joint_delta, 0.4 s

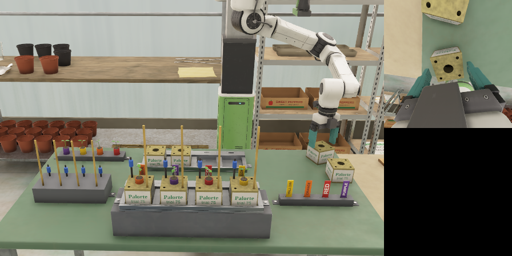R joints -110 73 111 105 -67 -75 -25, 559 303 79, 0 0 -100, 39 -92 0, 90. Torso joints 583. Base. Camera 1905 -155 738, -91 -4 -41, -5 100 0

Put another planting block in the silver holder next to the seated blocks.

R502478517475521517509500 B500500500
